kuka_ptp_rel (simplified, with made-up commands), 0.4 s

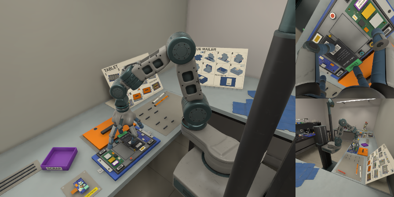R joints 7 -53 9 122 0 49 42, 441 209 879, 0 -1 -100, 100 7 0, 76, tips 0 -47 157, 97 0 156, 0 47 158, -97 0 156. Torso joints 537. Base. Camera -138 514 1473, 68 -52 -52, -63 -78 -4

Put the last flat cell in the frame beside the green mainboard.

PTP_REL {A1 -4.99, A2 -1.85, A3 1.84, A4 -0.11, A5 -0.39, A6 -1.87, A7 4.02}
GRIP(60.8)
